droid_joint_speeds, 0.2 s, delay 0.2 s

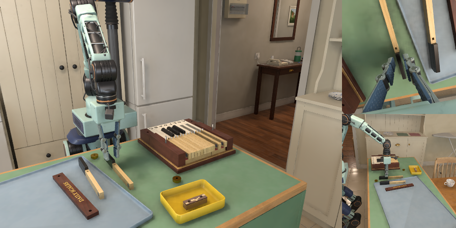R joints 31 21 20 109 -9 53 -6, 463 -111 56, -1 0 -100, -1 -100 0, 23. Torso joints 303. Base. Camera 1254 -379 472, -79 52 -32, 55 84 0

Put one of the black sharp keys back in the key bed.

[0.00, 0.01, 0.00, -0.01, 0.00, -0.01, 0.00, 0.83, 0.000, 0.000, 0.000, 0.00]
